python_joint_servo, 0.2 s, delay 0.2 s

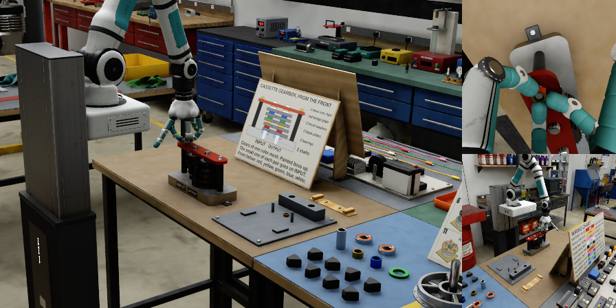R joints -13 21 138 0 21 85, 394 77 136, 0 0 -100, 31 -95 0, 14, tips 0 -15 132, 114 -37 128, 10 12 132, -9 12 132, -103 -34 138. Torso joints 839. Base. Camera -803 -1834 817, 56 77 -31, 81 -59 2
arm.servo_j([-0.226, 0.369, 2.414, -0.008, 0.361, 1.489])
arm.gripper.move(0.014)
arm.move_thumb(0.000, -0.015, 0.132)
arm.move_index(0.114, -0.037, 0.128)
arm.move_middle(0.010, 0.012, 0.132)
arm.move_ring(-0.009, 0.012, 0.132)
arm.move_little(-0.103, -0.034, 0.138)
torso.move(0.839)
base.move(0.000, 0.000, 0.000)

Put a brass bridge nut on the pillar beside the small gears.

arm.servo_j([-0.224, 0.368, 2.414, -0.005, 0.363, 2.340])
arm.gripper.move(0.000)
arm.move_thumb(0.000, -0.011, 0.129)
arm.move_index(0.115, -0.037, 0.127)
arm.move_middle(0.006, 0.008, 0.129)
arm.move_ring(-0.007, 0.009, 0.129)
arm.move_little(-0.107, -0.035, 0.134)
